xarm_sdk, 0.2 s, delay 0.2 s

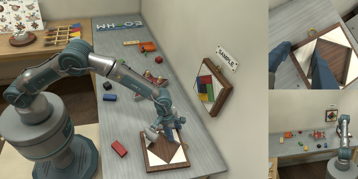R 744 -209 38, 25 -23 -94, -66 -75 1, 66. Base. Camera 525 -620 822, 6 70 -72, 100 -8 0
arm.set_servo_cartesian([744.4, -209.0, 38.1, 179.7, -20.2, -41.5])
arm.set_gripper_position(624)
base.move(0.0, 0.0, 0.0)

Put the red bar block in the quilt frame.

arm.set_servo_cartesian([738.9, -210.1, 55.7, 180.4, -20.2, -41.8])
